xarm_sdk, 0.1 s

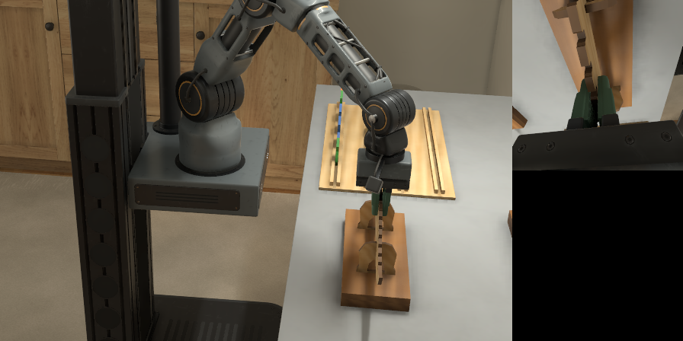R 421 -311 126, 1 1 -100, -100 3 -1, 6. Base. Camera 299 -1675 888, -7 89 -46, 100 9 2
arm.set_servo_cartesian([421.0, -311.4, 126.4, -179.7, 0.3, -91.8])
arm.set_gripper_position(54)
base.move(0.0, 0.0, 0.0)

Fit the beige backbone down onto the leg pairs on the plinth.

arm.set_servo_cartesian([421.0, -311.3, 126.5, -179.6, 0.3, -91.8])
arm.set_gripper_position(0)
